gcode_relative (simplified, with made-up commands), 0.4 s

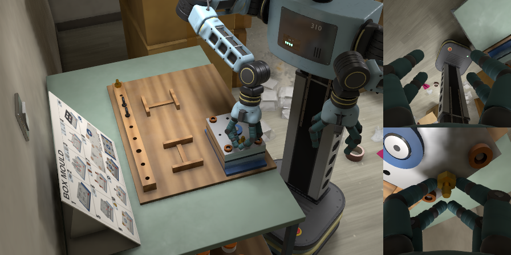R 466 29 113, 30 7 -95, -24 97 0, 22, tips 18 -20 130, 19 18 130, -19 8 128, -19 -7 128. L 420 279 246, -1 0 -100, 39 -92 0, 61, tips 19 39 131, 19 -39 131, -19 -38 131, -19 38 131. Base. Camera 1219 568 1037, -52 -51 -68, -68 73 -4

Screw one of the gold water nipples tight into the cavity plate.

T1 G91 G1 X-9.8 Y8.8 Z0.7 A0.3 B0.2 C43.6 S29.6
T1 M100 (thumb) 0.0 -1.9 0.1
T1 M100 (index) 0.0 3.1 0.2
T1 M100 (middle) 0.0 10.2 1.7
T1 M100 (ring) 0.0 -10.2 1.7
T2 G91 G1 X0.0 Y-0.4 Z0.1 A0.0 B0.0 C0.0 S61.3
